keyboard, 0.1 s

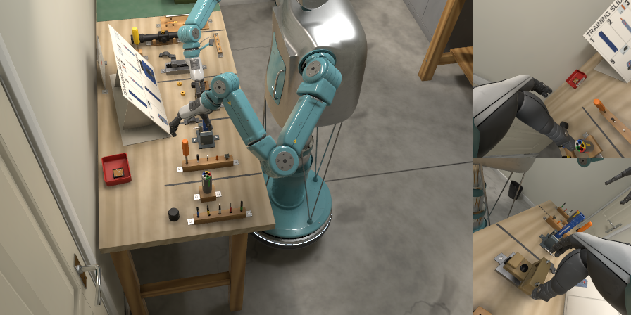R -120 1446 1491, 1 100 0, 17 0 -99, 82, tips 15 -2 124, 24 95 125, 6 95 125. L -117 1242 1098, 0 100 0, 99 0 16, 96, tips 15 12 123, 21 -106 124, 4 -106 125. Base. Camera 2375, 2 78 62, 100 -2 0

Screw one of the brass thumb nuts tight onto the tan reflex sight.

R> a7 r6 w10 e5 x21 thumb 0 3 0 index 0 -4 0 middle 0 -4 0
